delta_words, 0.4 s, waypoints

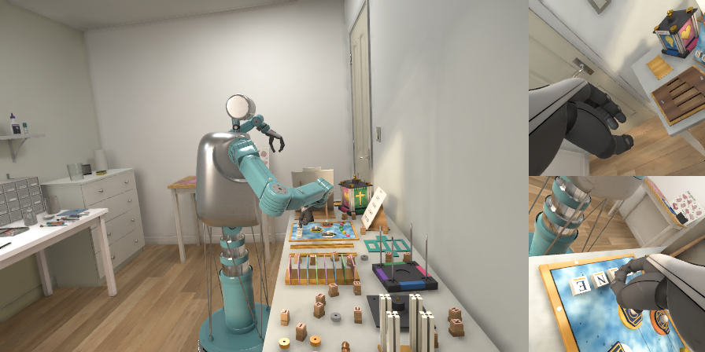R 162 473 1304, 1 100 -2, -38 2 93, 0, tips 33 78 95, 28 107 122, 5 40 64. L 65 173 1949, 0 100 0, -100 0 -3, 20, tips 15 -29 124, 21 -64 125, 4 -64 125. Base. Camera 507, -1 17 99, 100 8 0

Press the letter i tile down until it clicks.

R down 23 near 3 tipaway 0t500500500i501503499m500500501 L right 0 open 1t500500500i500500500m500499500 B500500500
